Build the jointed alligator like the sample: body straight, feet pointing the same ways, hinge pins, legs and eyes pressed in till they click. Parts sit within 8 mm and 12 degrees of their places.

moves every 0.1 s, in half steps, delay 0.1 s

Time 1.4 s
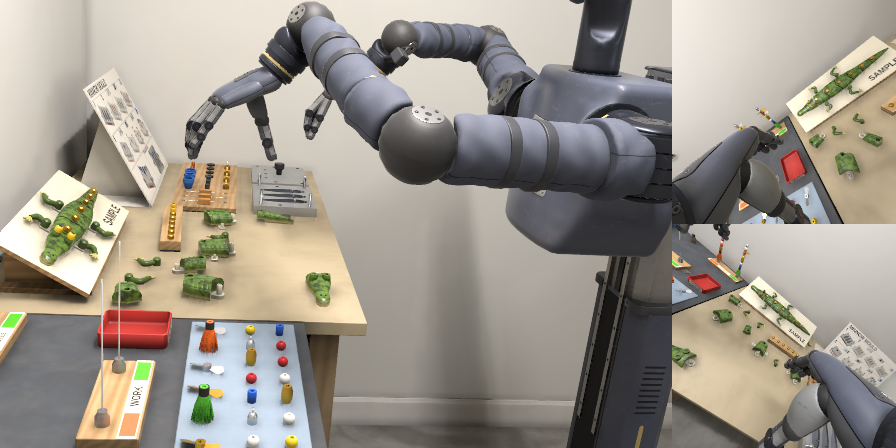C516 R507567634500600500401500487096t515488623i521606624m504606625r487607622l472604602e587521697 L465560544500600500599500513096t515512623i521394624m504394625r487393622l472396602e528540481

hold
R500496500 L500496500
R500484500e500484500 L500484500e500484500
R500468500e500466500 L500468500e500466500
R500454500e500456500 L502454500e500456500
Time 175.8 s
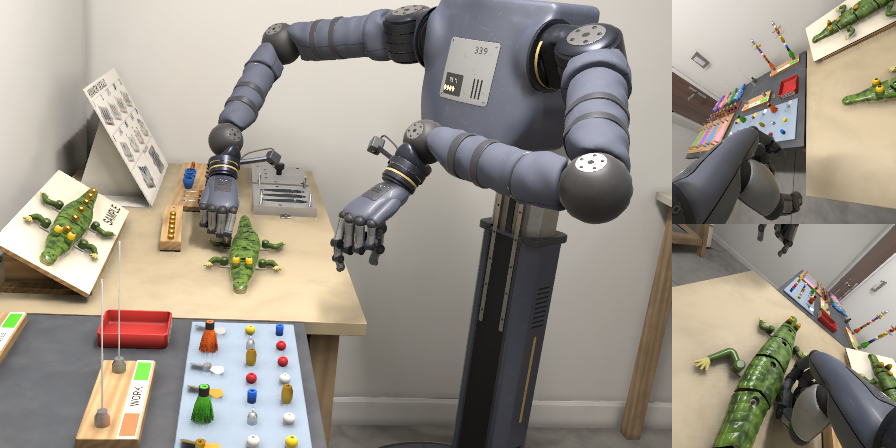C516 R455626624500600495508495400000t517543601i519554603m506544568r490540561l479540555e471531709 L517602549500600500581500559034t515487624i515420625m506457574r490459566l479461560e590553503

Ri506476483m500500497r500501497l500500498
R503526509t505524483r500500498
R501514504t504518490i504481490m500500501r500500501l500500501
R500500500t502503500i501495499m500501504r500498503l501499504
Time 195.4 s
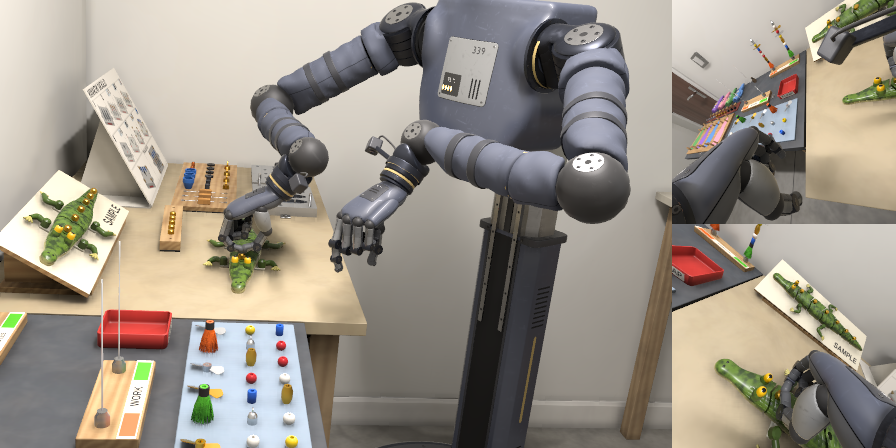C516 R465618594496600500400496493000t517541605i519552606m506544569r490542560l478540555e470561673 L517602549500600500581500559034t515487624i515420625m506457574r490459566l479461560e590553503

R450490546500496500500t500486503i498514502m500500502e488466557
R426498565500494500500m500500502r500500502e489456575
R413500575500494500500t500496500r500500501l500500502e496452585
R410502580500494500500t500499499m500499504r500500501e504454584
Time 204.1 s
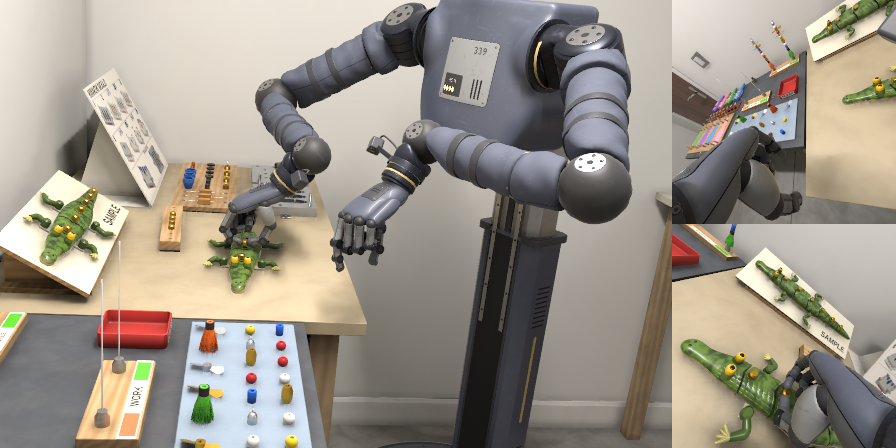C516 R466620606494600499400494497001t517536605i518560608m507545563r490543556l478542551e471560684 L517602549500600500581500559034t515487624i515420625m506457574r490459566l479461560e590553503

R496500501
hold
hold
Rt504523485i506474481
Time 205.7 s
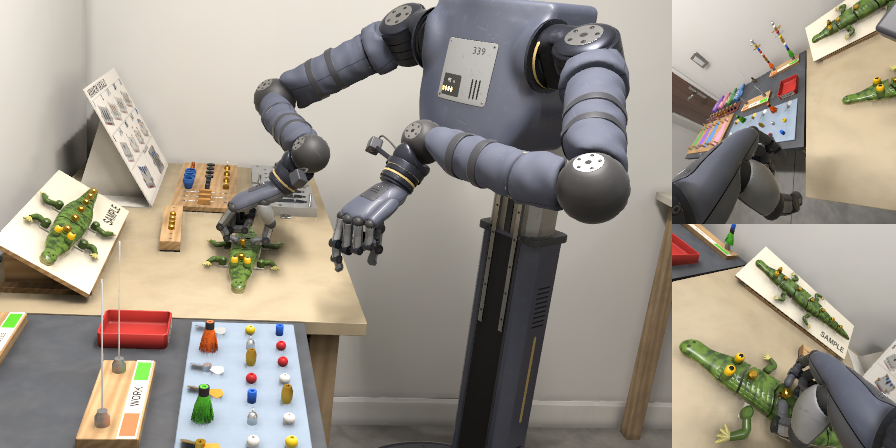C516 R466619606495600500400495497010t517529606i518565608m507543573r490541564l478540557e471559684 L517602549500600500581500559034t515487624i515420625m506457574r490459566l479461560e590553502

R500486502
R499492504r500500502l500500501
hold
hold
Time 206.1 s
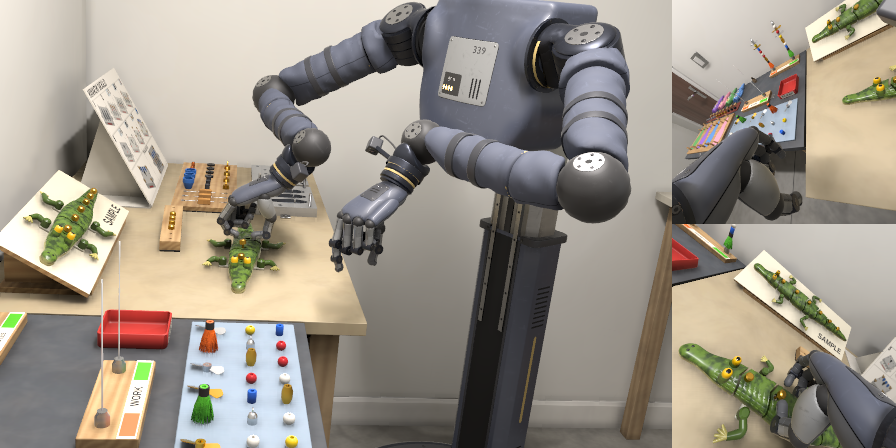C516 R466617607494600500400494497010t517529606i518565608m507543574r490541566l478540559e470558684 L517602549500600500581500559034t515487624i515420625m506457574r490459566l479461560e590553503

Rl501499501
hold
Rt500504501i500496500
Ri500495500
Ri501495500
Rt501502500i501495500
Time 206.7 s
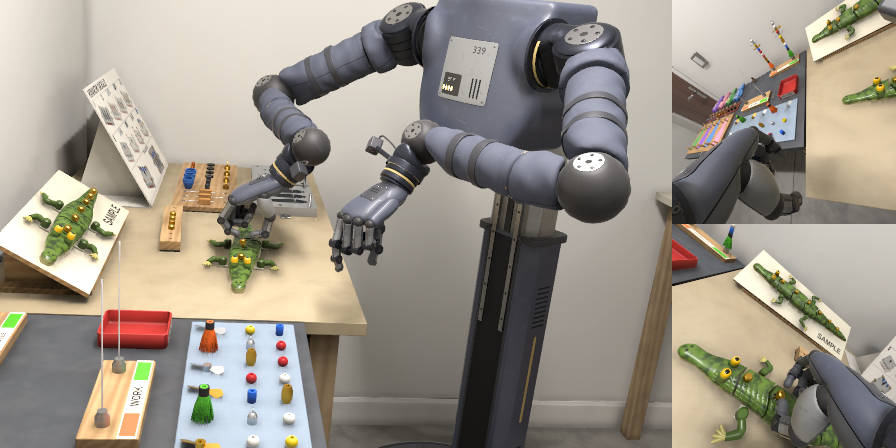C516 R465617607494600500400494497005t517532607i518562608m507543574r490541567l479539560e470558684 L517602549500600500581500559034t515487624i515420625m506457574r490459566l479461560e590553503

Ri501495500
Rt500502500i500495500
Rt499503500i500495500
Rt500503500i501495500
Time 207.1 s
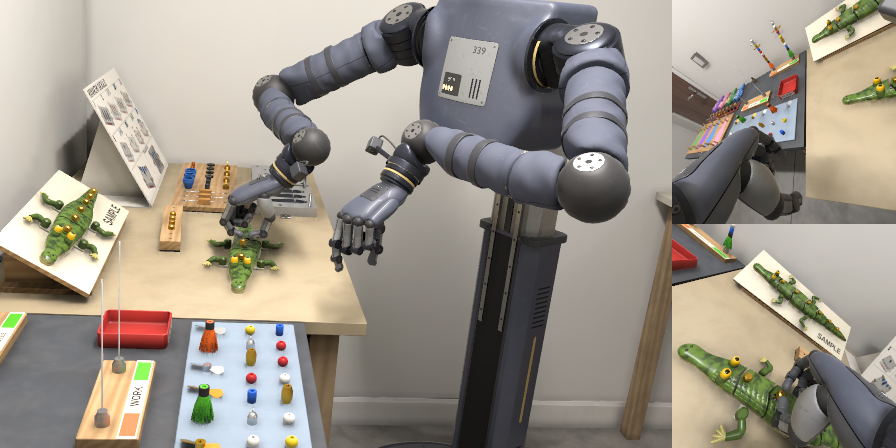C516 R465617607494600500400494497000t518534607i519556608m507543574r490541567l479539560e470558684 L517602549500600500581500559034t515487624i515420625m506457574r490459566l479461560e590553503

Rt500503500i501495500
Rt500503499
Rt500503499
R495500503500500498500t500504499
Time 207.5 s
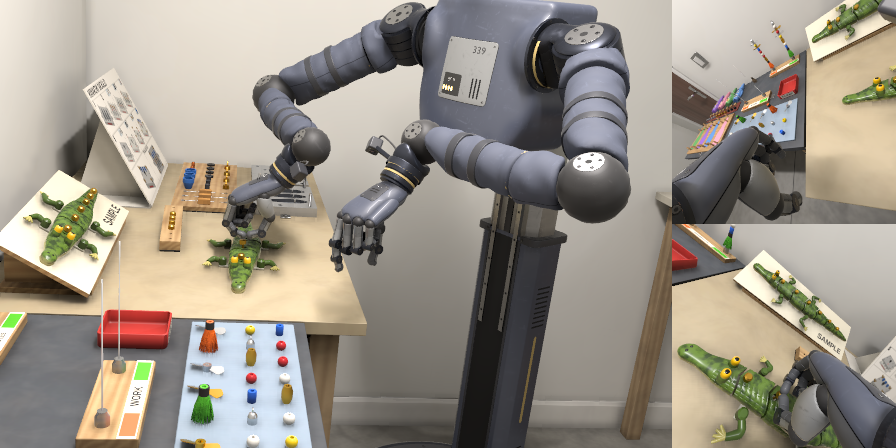C516 R465617607494600500400494497000t517538607i520551608m507543574r490541567l479539560e470558684 L517602549500600500581500559034t515487624i515420625m506457574r490459566l479461560e590553503

R493502505t500504500
R495506503500500498500t500502500
R500512502t500502499i500497498m500500499r500500498l500500499
R500512500m500500497r500500497l500500498
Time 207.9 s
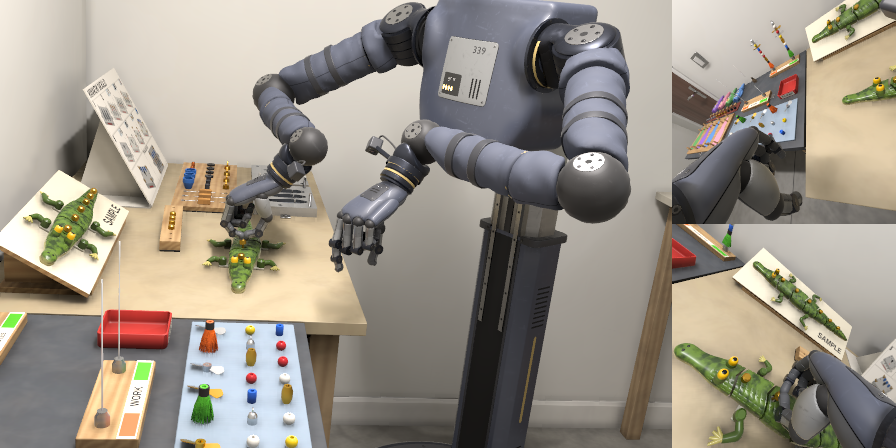C516 R465617608496600500400496497000t517540607i519551608m507543574r490541566l479539560e470557685 L517602549500600500581500559034t515487624i515420625m506457574r490459566l479461560e590553503

R502512500t503514491i503487491
R504512499t505524482i506478481m500500497r500500497l501500497
R507510497t506530474i507474474m500500497r500500497
R509510495i507474475m500500497l501501497
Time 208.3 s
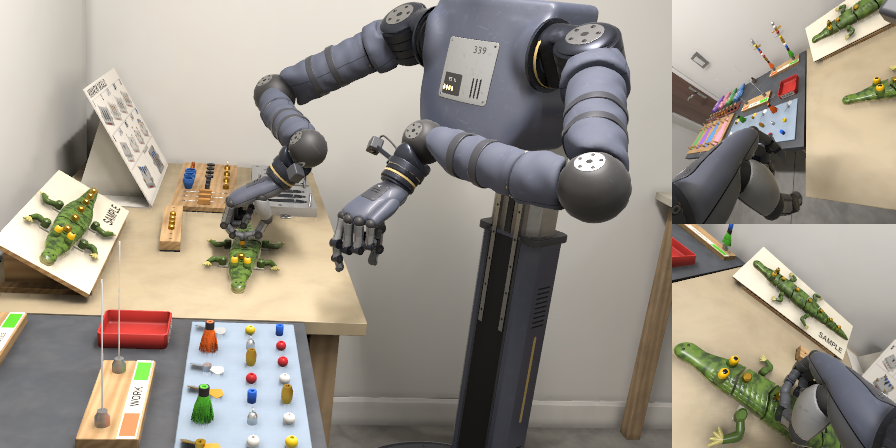C516 R465618607495600500400495497000t517540605i519550607m507543571r490540563l479539557e471558685 L517602549500600500581500559034t515487624i515420625m506457574r490459566l479461560e590553503

R509512495m500500497r500500497
R508516499m500500497l500500498
R506518501i507473474m500500497r500500497l500500498
R504518503m500500497l500500498
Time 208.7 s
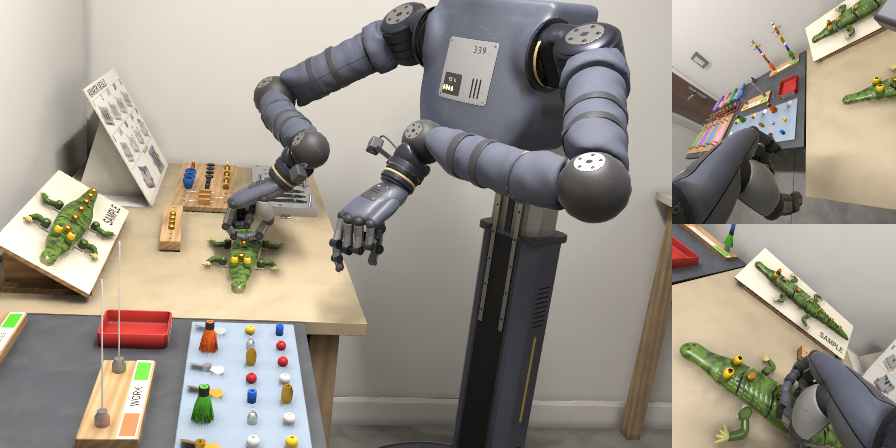C516 R466618606495600500400495497000t517543605i519552607m507543566r490540560l479539554e471559684 L517602549500600500581500559034t515487624i515420625m506457574r490459566l479461560e590553503

Rr500501497l500501498
Rt506527475i507472475m500501498
Rl500501499
Rm500501499r499501499l500501499
R503520505
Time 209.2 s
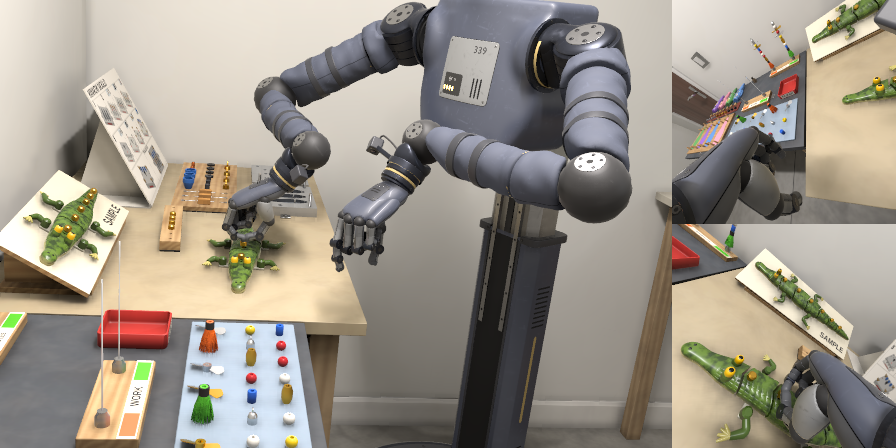C516 R466618606495600500400495497000t517543605i519552606m507544563r490541557l479541551e471559684 L517602549500600500581500559034t515487624i515420625m506457574r490459566l479461560e590553503

R503522505r499501499
R503524507r500502499l500501500
R503526507
hold
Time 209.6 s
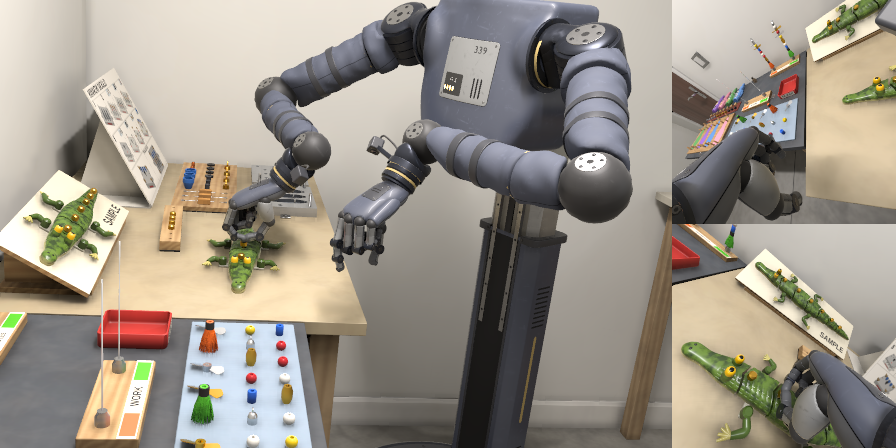C516 R466619606495600499400495497000t517543605i519552606m507545563r490543556l478542551e471559684 L517602549500600500581500559034t515487624i515420625m506457574r490459566l479461560e590553503

hold
hold
hold
R502510502t506526476i507472476
R500500502t505519484i505479484m500500502r500499502l500499501
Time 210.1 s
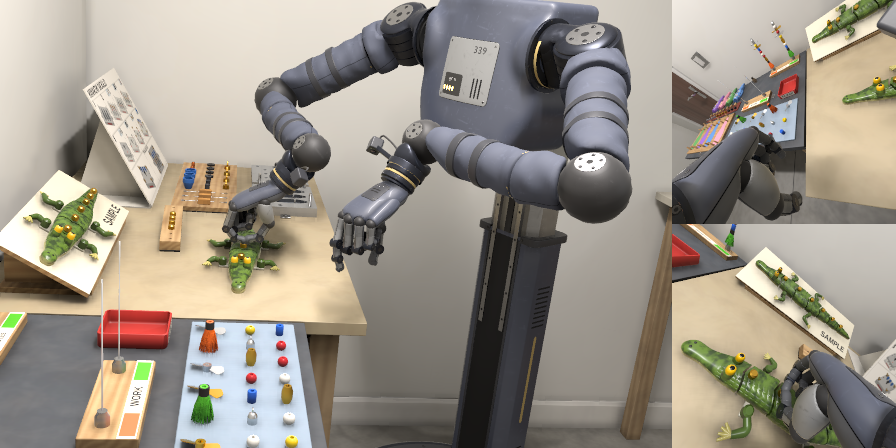C516 R466620606495600500400495497000t517543605i519552606m507545563r490543556l478542551e471559684 L517602549500600500581500559034t515487624i515420625m506457574r490459566l479461560e590553503

R496490501t502504496i501494496m499499507r500498505l501498505
R489482506t501496501i500503501m499498508r500496507
R472482522500496500500t500486501i498513501m500499506r500498507l500499504
R449490536500494500500t500486502i498514501m500500503r500499505e494462550
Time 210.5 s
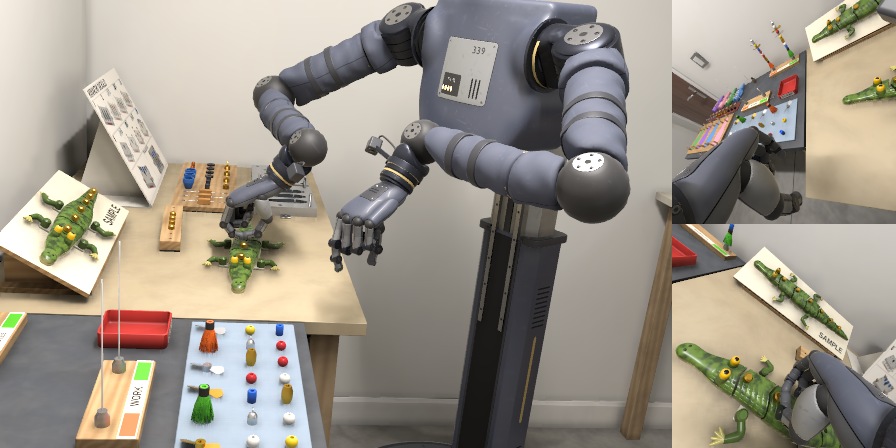C516 R463617609496600501400496496000t517538606i519556607m506543571r490540562l478540556e471557687 L517602549500600500581500559034t515487624i515420625m506457574r490459566l479461560e590553503

R426498553498492500500t500489502m500500502r500501503l500500502e497450564
R411502562498492500500t500496500m500500502r500500502e504448574
R404504567500492500500m500500502e509450570
R404502567500492500500m500501502l500500501e512454561
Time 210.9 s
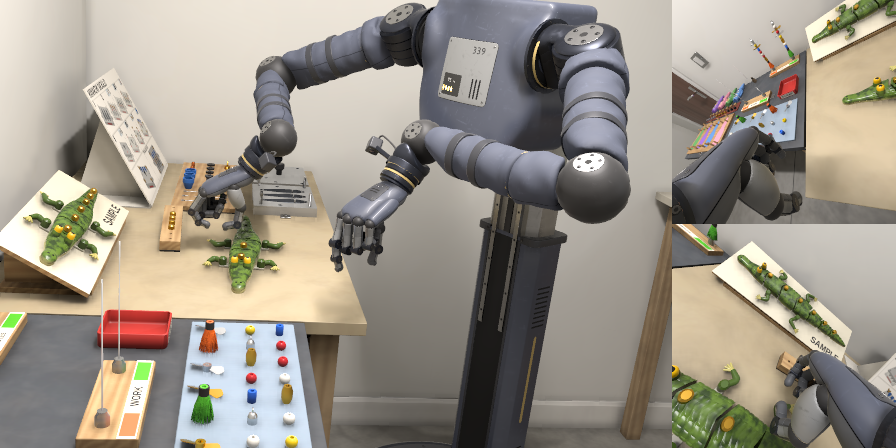C516 R445617621496600500401496490012t517528607i517566607m506543573r490540566l478540558e471546701 L517602549500600500581500559034t515487624i515420625m506457574r490459566l479461560e590553502

R413500561500492500500l500500501e512460549
R426500553500492500500
R447502538500494500500
R465502525l501499501
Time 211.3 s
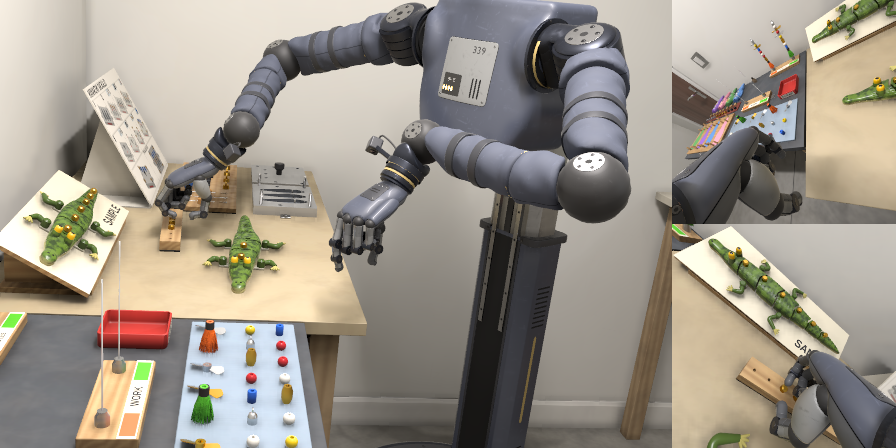C516 R429617632497600500401497484012t517528606i517566607m506544574r490540566l478540558e473539709 L517602549500600500581500559034t515487624i515420625m506457574r490459566l479461560e590553503

R484500510500498502500
hold
R502500500
hold
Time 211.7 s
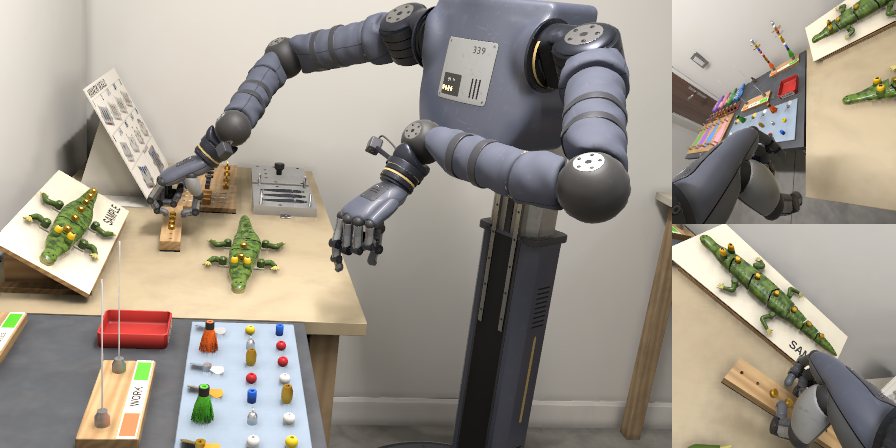C516 R427617634496600500401496484012t517528606i517566607m506544574r490540566l479539559e473539710 L517602549500600500581500559034t515487624i515420625m506457574r490459566l479461560e590553503

hold
hold
R495508495
R489518490
R489526492
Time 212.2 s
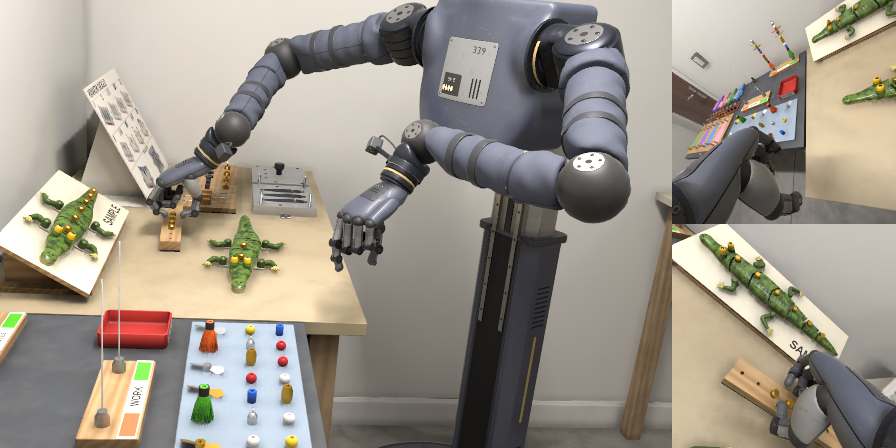C516 R426619633496600500401496484012t517528606i517566607m506544574r490540566l479539559e473540709 L517602549500600500581500559034t515487624i515420625m506457574r490459566l479461560e590553503

R492528497
R498524500
R500514500
R502506500
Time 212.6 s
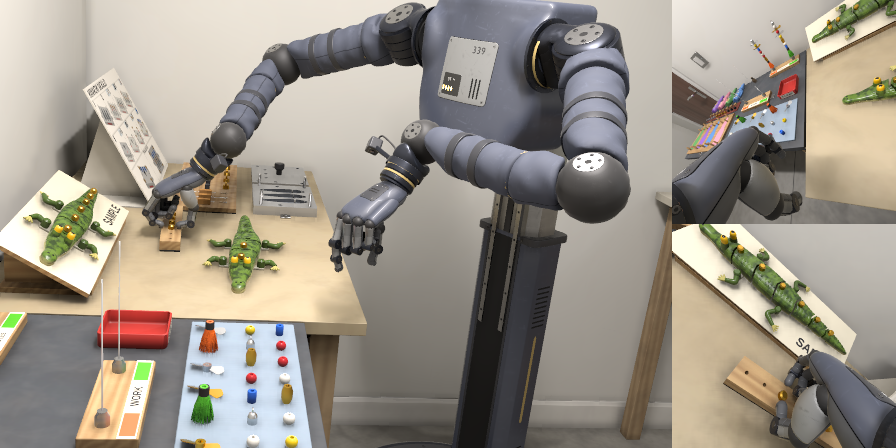C516 R425624632496600500401496484012t517528606i517566607m506544574r490540566l479539559e473542707 L517602549500600500581500559034t515487624i515420625m506457574r490459566l479461560e590553503

hold
R500504500
Rt500503501i500496500
Rt501504501
Ri501496501
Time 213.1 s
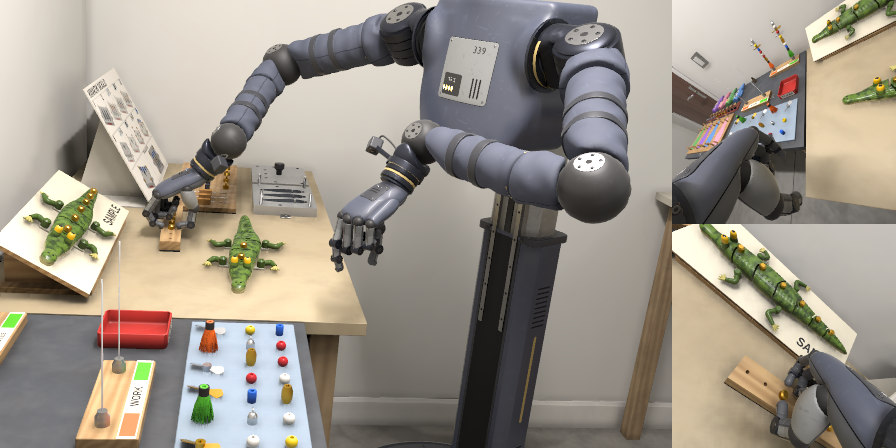C516 R425624632496600500401496484011t517529606i517566607m506544574r490540566l479539559e473542707 L517602549500600500581500559034t515487624i515420625m506457574r490459566l479461560e590553503

Ri501495500
Rt501503500i501495500
Rt500503500i500495500
Rt500503500i500495500
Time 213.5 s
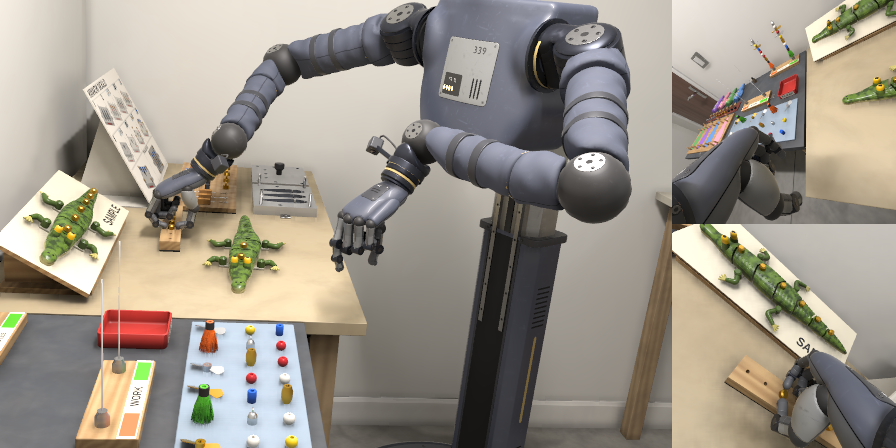C516 R425624632496600500401496484005t517531606i519560608m506544574r490540566l479539559e473542707 L517602549500600500581500559034t515487624i515420625m506457574r490459566l479461560e590553503

Rt500499500i500499500
Rt500501499i500498499m500500499r500500499
Rt501504498i501496497m500500497r500500497l500500498
Rt501506498i501494497
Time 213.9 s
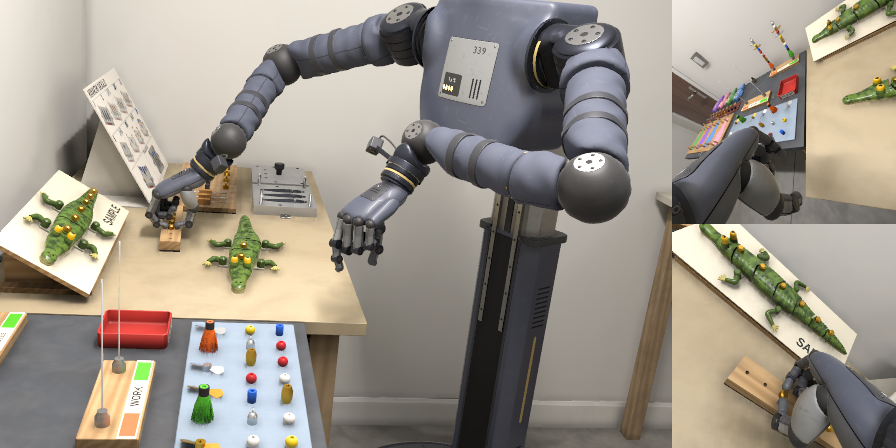C516 R425624632496600500401496484003t517532606i518557607m506544574r490540566l479539559e473543707 L517602549500600500581500559034t515487624i515420625m506457574r490459566l479461560e590553503

Rm500500497r500500497l501500497
Rt500506498i501493497m500500497r500500497
Rm500500497r500500497l501501498
Rm500500497r500500497l500500498
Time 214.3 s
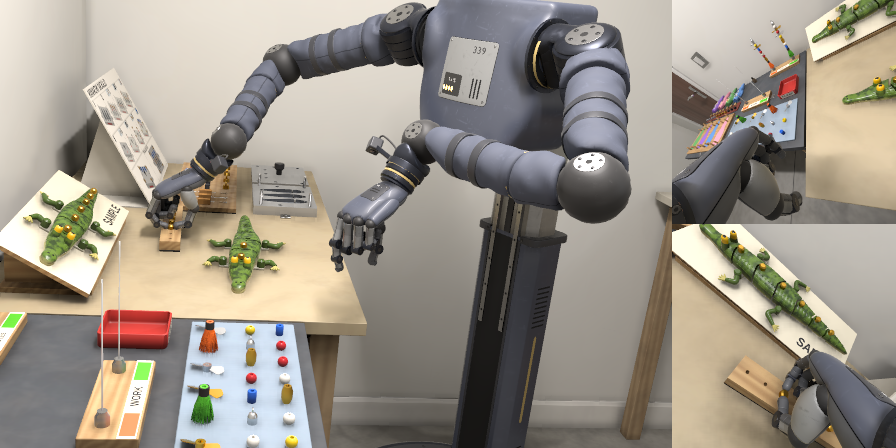C516 R425624632496600500401496484002t518534606i518557607m506544570r490540562l479539556e473543707 L517602549500600500581500559034t515487624i515420625m506457574r490459566l479461560e590553503

R500502500m500500497r500500497l500500498
R500494500
R500484500m500500497r500501497l500501498
R500476500
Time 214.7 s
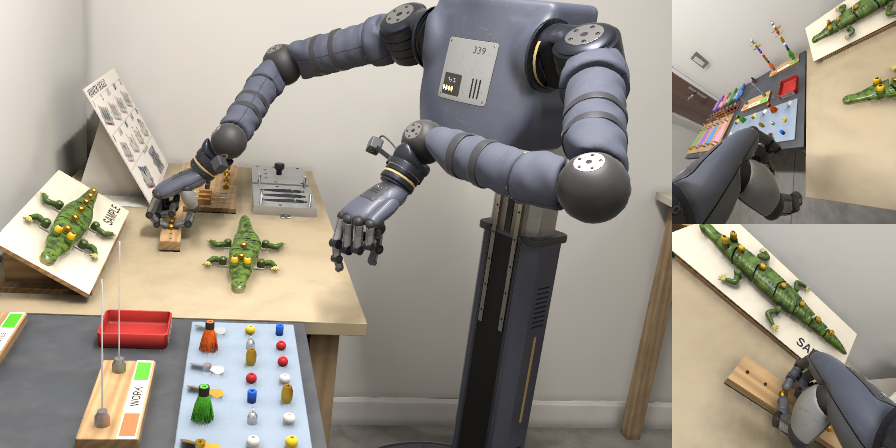C516 R425623632496600500401496484002t518534606i518557608m506544566r491540559l479539554e473542708 L517602549500600500581500559034t515487624i515420625m506457574r490459566l479461560e590553503

R502474500
R513474496m500501498r499501499l500501499
R528476492500502500500
R558482483500504500500
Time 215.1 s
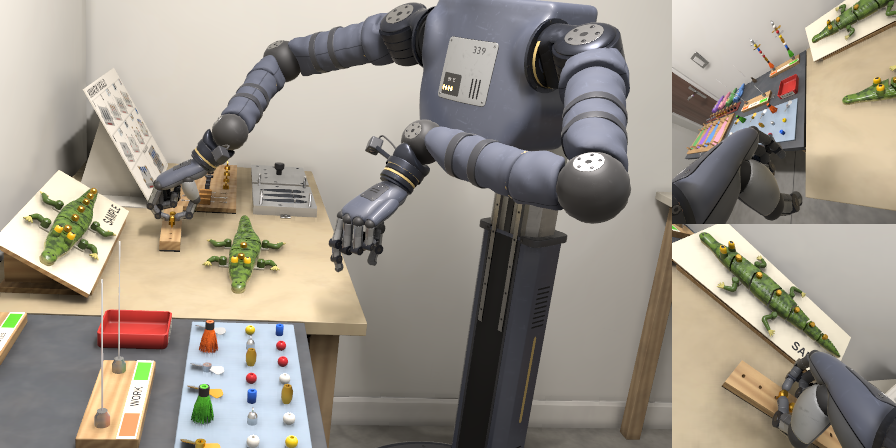C516 R427618632496600500401496484002t518534606i518557608m507544564r490541557l479541552e473540709 L517602549500600500581500559034t515487624i515420625m506457574r490459566l479461560e590553503

R585490476500506500500r500502499l500501499e497506493
R602494470500508500500
R604492471500508500500
R602494472500508498500
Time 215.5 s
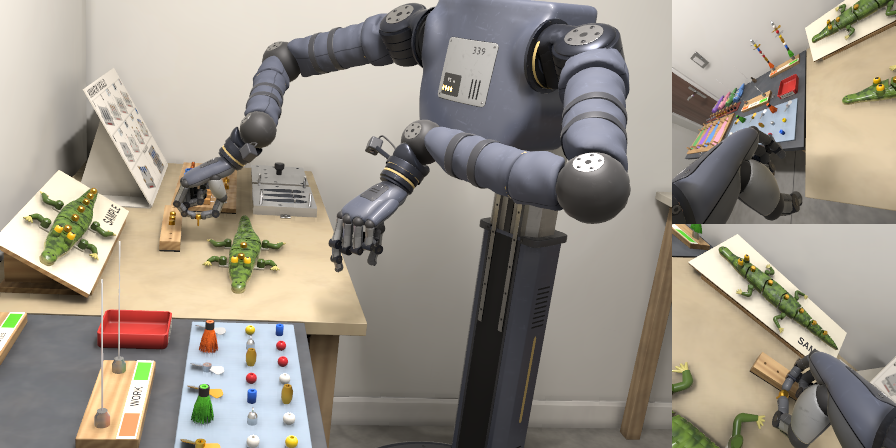C516 R445615627495600500401495489002t518534606i518557608m506545563r490543556l478542551e473544706 L517602549500600500581500559034t515487624i515420625m506457574r490459566l479461560e590553503

R591496475500506498500
R568500481500504498500
R543504487
R519504493500502500500
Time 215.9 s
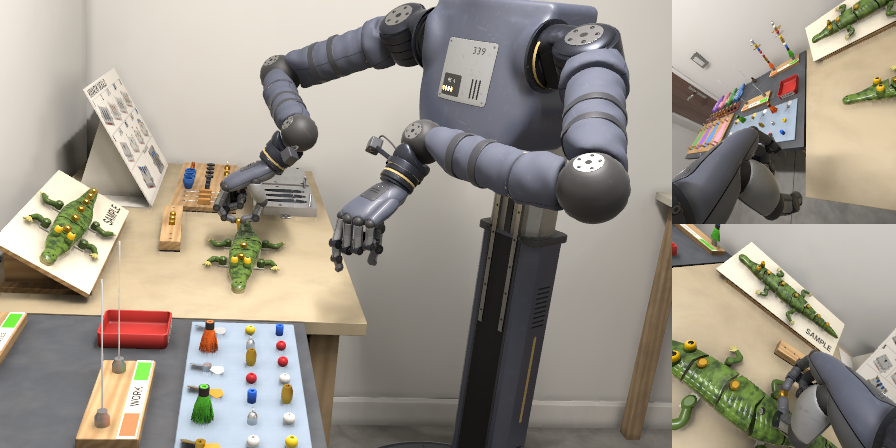C516 R462614622496600500400496493002t518534606i518557608m506545563r490543556l478542551e472550701 L517602549500600500581500559034t515487624i515420625m506457574r490459566l479461560e590553503

hold
hold
R500500500
hold
R507508497500500502500
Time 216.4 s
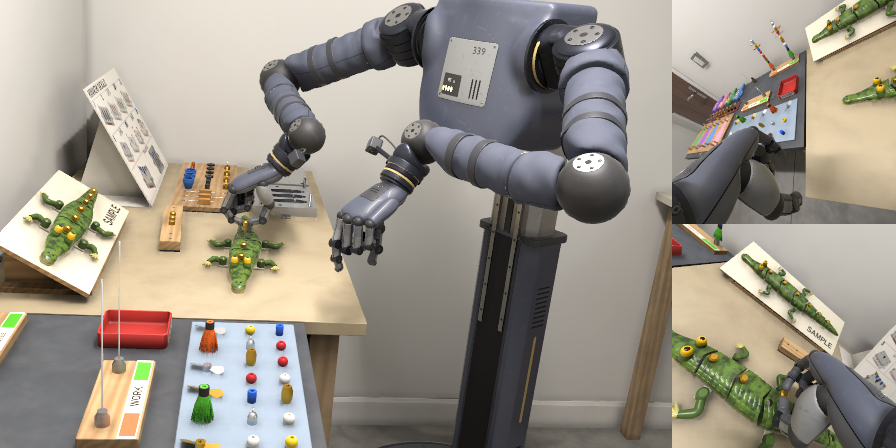C516 R464615621496600500400496494002t518534606i518557608m506545563r490543556l478542551e472551700 L517602549500600500581500559034t515487624i515420625m506457574r490459566l479461560e590553503

R511516494
R511520496502500502500
R504518499
R500514500e499500496
